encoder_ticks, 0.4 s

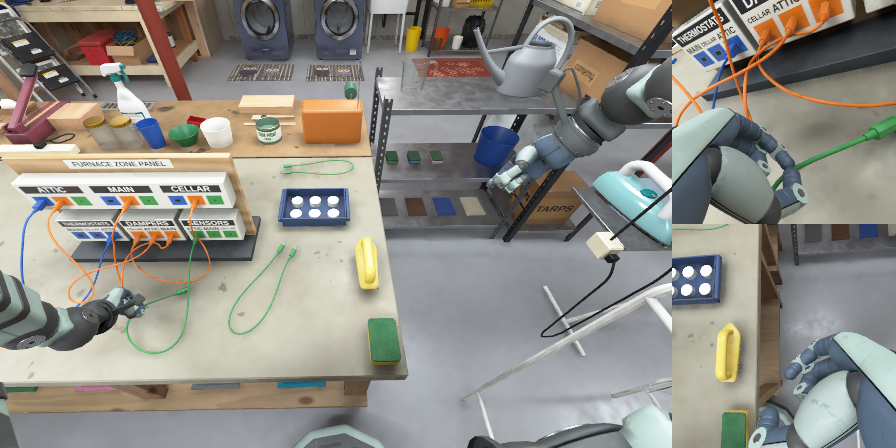R joints 167 43 4 92 34 -60 13, 461 -333 351, -19 80 -57, 59 -37 -72, 20, tips 14 17 91, 14 62 92, 5 37 62, -8 34 55. L joints 119 25 -23 106 -22 28 6, 490 406 36, 16 -24 -96, -83 -56 1, 0, tips 15 -31 91, 16 -43 92, 6 -37 56, -8 -35 50. Torso joints 825. Base. Head -8 49. Camera 132 -12 676, 65 -10 -75, -15 -99 0
3946,2538,2091,3092,2438,1362,2201,20,14,17,91,14,62,92,5,37,62,-8,34,55,3405,2336,1787,3255,1798,2362,2122,0,15,-31,91,16,-43,92,6,-37,56,-8,-35,50,825,0,0,2048,1952,2602

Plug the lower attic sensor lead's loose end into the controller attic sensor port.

3945,2538,2091,3092,2438,1362,2201,20,14,17,90,13,62,92,5,37,62,-9,34,56,3404,2401,1722,3236,1715,2339,2043,0,15,-35,89,17,-38,89,6,-37,56,-8,-35,49,825,0,0,2048,1952,2602
